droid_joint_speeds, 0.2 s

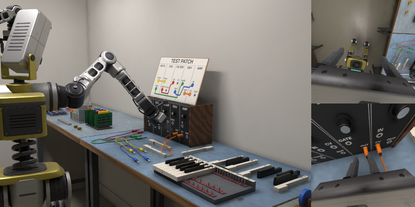R joints 131 37 106 112 -42 -36 -112, 126 -716 79, 13 -68 -72, -98 -17 -1, 28. L joints 154 2 -111 59 153 -110 57, 341 -4 464, 0 0 -100, 0 -100 0, 110. Torso joints 390. Base. Camera -1471 34 495, 91 -39 -16, -39 -92 0

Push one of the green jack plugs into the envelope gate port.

[-0.10, -0.72, 0.26, 0.56, 0.32, 0.20, 0.11, 0.75, 0.00, -0.01, 0.00, -0.01, 0.00, 0.00, 0.00, 0.00, 0.000, 0.000, 0.000, 0.00]
